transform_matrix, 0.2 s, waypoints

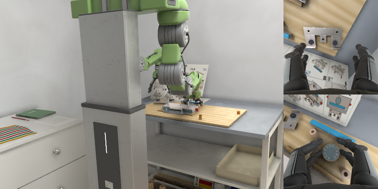R 643 -19 40, 58 34 -74, 50 -86 0, 35, tips 18 -27 146, 18 24 145, -18 32 146, -18 -32 146. L 659 244 100, 0 0 -100, -38 93 0, 126, tips 18 74 147, 18 -74 146, -18 -74 147, -18 74 147. Base. Camera -973 -782 485, 79 58 -21, 58 -81 -5
right matrix: 0.637 0.503 0.584 0.643 0.371 -0.864 0.340 -0.019 0.676 0.000 -0.737 0.040; gripper: 0.035; thumb: 0.018 -0.027 0.146; index: 0.018 0.024 0.145; middle: -0.018 0.032 0.146; ring: -0.018 -0.032 0.146
left matrix: -0.927 -0.375 -0.001 0.659 -0.375 0.927 0.002 0.244 0.000 0.002 -1.000 0.100; gripper: 0.126; thumb: 0.018 0.074 0.147; index: 0.018 -0.074 0.146; middle: -0.018 -0.074 0.147; ring: -0.018 0.074 0.147
base: 0.000 0.000 0.000

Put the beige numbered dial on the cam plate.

right matrix: 0.639 0.503 0.582 0.643 0.371 -0.864 0.340 -0.019 0.674 -0.001 -0.739 0.039; gripper: 0.046; thumb: 0.018 -0.031 0.146; index: 0.018 0.031 0.146; middle: -0.018 0.031 0.147; ring: -0.018 -0.031 0.146
left matrix: -0.927 -0.375 -0.001 0.659 -0.375 0.927 0.003 0.244 0.000 0.003 -1.000 0.100; index: 0.018 -0.074 0.147; middle: -0.018 -0.074 0.146; ring: -0.018 0.074 0.146
